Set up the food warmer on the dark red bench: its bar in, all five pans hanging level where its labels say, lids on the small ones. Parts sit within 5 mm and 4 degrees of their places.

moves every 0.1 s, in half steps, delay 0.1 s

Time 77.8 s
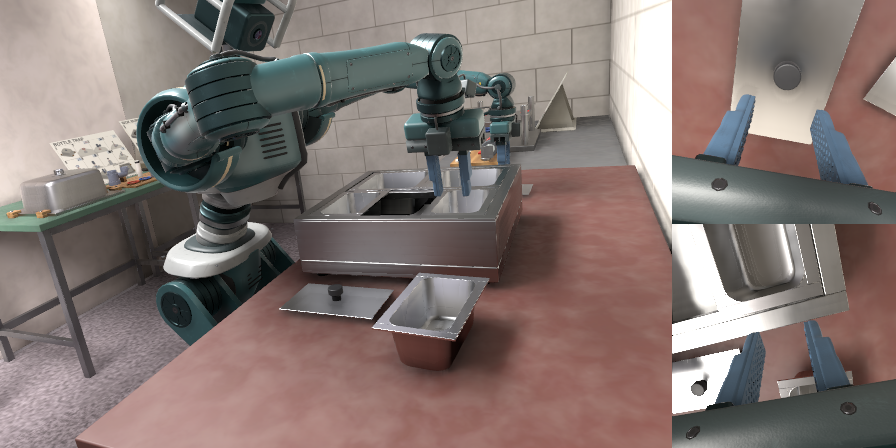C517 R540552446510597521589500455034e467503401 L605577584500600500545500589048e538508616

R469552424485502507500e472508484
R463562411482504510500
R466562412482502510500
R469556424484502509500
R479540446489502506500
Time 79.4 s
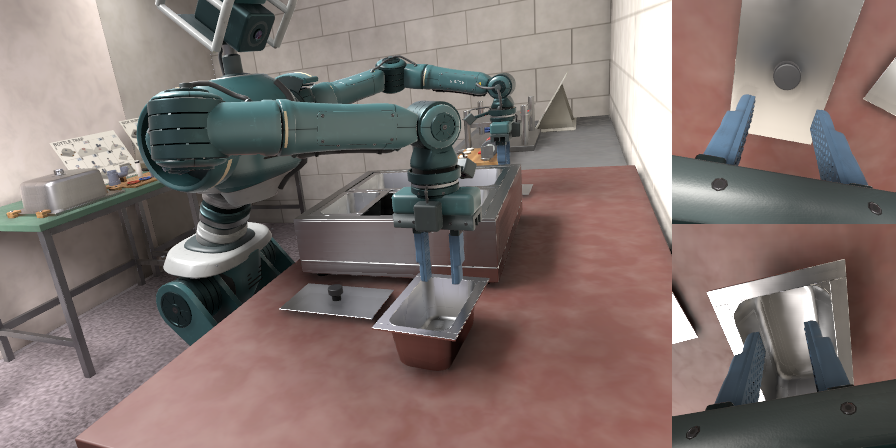C517 R527575413500600500588500452034e456510394 L605577585500600500545500589048e538508616

R489552478
R494542489
R497528497499500498521
R500518500
R500512500500500500500
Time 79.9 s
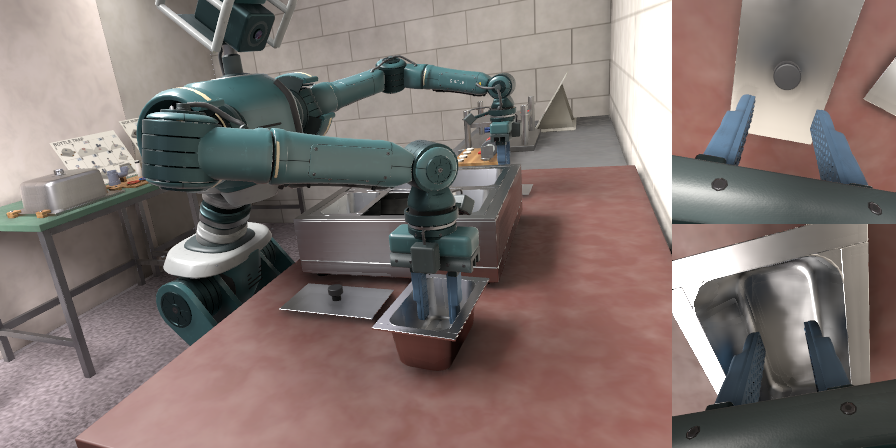C517 R525586408500600500588500452037e453515393 L605577584500600500545500589048e538508616

R501506502
hold
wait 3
R500494500
R501480502
R504446507e501474502
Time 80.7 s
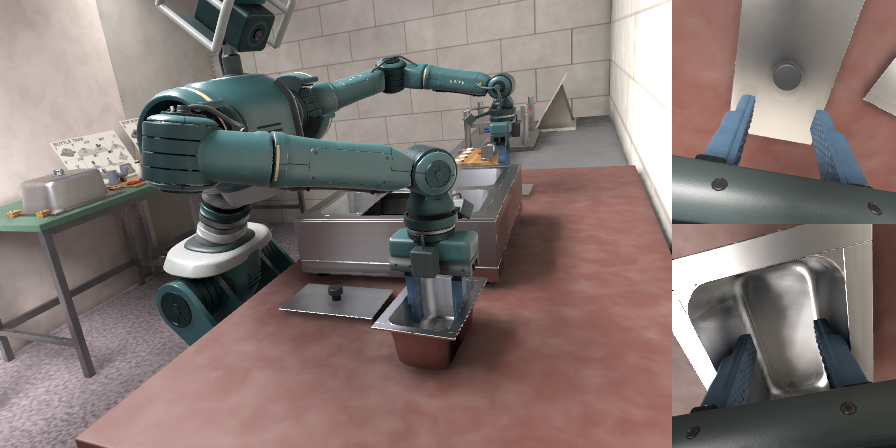C517 R525587408500600500588500452049e453515393 L605577584500600500545500589048e538508616

R504416518e501462504
R505402534499498503500e504456507
R506402551499496503500
R508410571500496500500 L500500500
R507426588
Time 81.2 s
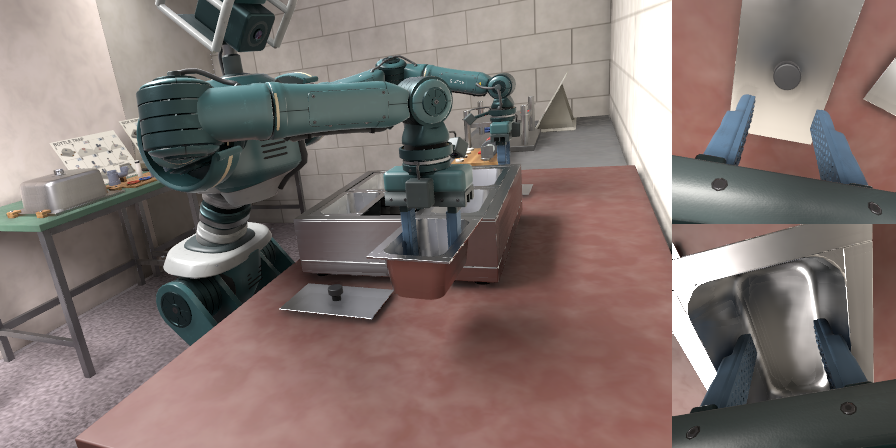C517 R526564418500600500588500453049e454506395 L605577584500600500545500589048e538508616

R507448603500498500500
R508468611501496502500
R509484615e558474536
R510494617500498500500
R510498617500496500500
